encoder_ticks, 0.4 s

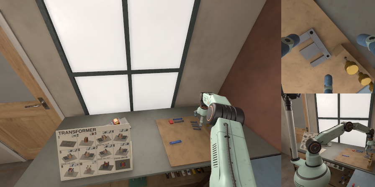R joints 33 61 50 -10 63 136, 558 -416 87, -6 -19 -98, -96 -27 11, 108, tips 0 -62 146, 54 31 146, -54 31 147. Torso joints 321. Base. Camera 57 198 734, 84 -11 -53, -13 -99 0
2419,2739,2615,1933,2767,3590,108,0,-62,146,54,31,146,-54,31,147,321,0,0,2048

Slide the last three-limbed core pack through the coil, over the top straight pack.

2419,2742,2617,1932,2760,3590,109,0,-62,146,54,31,146,-53,31,147,321,0,0,2048
